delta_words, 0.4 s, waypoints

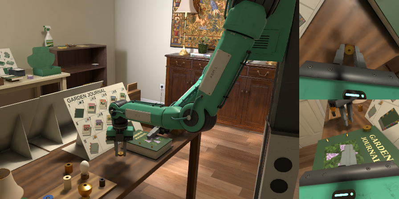R 16 552 1204, -62 31 -72, -76 1 65, 0. L -112 571 1060, 1 100 1, 100 -1 3, 24. Base. Camera 612, 1 29 96, 100 -3 0

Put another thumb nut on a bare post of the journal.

R right 4 down 17 away 3 tipaway 2 tipright 2 open 1 L right 50 up 41 away 13 ccw 8 close 24 B500500500
